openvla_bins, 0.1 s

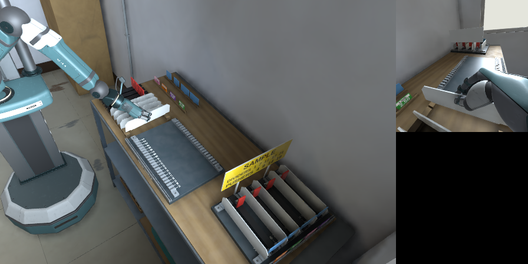R -233 -82 1238, 46 16 87, 64 63 -45, 0, tips 15 41 124, 23 55 125, 6 54 125. Base. Camera 948, 7 -70 -72

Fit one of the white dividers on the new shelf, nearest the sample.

138 137 119 126 131 130 0 128 128 128 128 128 128 128 128 128 128 128 128
